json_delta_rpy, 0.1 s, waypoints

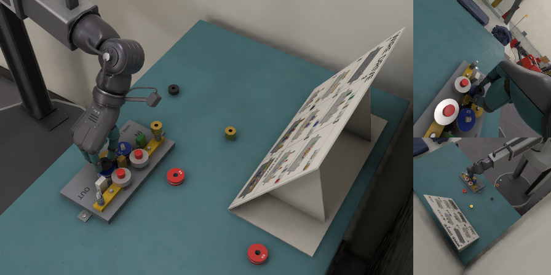R 669 -89 59, 0 1 -100, 10 -100 -1, 5, tips 15 30 122, 16 67 123, 7 32 70, -8 29 65, -17 31 57. Base. Camera 1230 -417 890, -41 48 -77, 75 66 1

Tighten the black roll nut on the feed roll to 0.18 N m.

{"arm": {"position": {"x": 0.4, "y": -0.8, "z": 6.0}, "rotation": {"roll": 0.0, "pitch": 0.3, "yaw": 0.2}, "grip": 0.00, "thumb": {"thumb_x": -0.9, "thumb_y": -0.1, "thumb_z": 0.1}, "index": {"index_x": -0.2, "index_y": -0.9, "index_z": 0.0}, "middle": {"middle_x": 0.0, "middle_y": 0.0, "middle_z": -0.2}, "ring": {"ring_x": 0.1, "ring_y": -0.1, "ring_z": 0.8}, "little": {"little_x": 0.3, "little_y": -0.3, "little_z": 1.0}}, "base": {"forward": -0.5, "left": -0.1, "turn_left": 0.0}}
